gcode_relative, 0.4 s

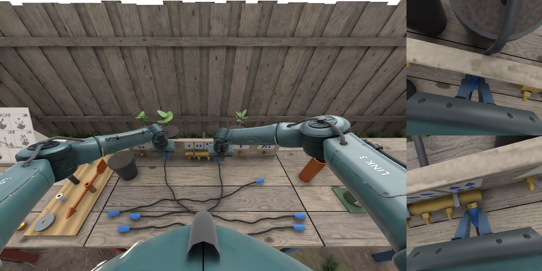R 563 -81 50, 27 -1 -96, 1 -100 2, 18. L 590 197 50, 26 1 -96, -1 -100 -1, 18. Base. Head 0 41. Camera 106 0 610, 76 0 -65, 0 -100 0

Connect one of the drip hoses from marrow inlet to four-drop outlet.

T1 G91 G1 X-12.5 Y-0.1 Z-0.1 A-0.1 B0.8 C0.0 S0.2
T2 G91 G1 X-12.9 Y0.0 Z-0.1 A-0.2 B0.5 C-0.4 S0.0
M100 (base) 1.0 0.1 0.0
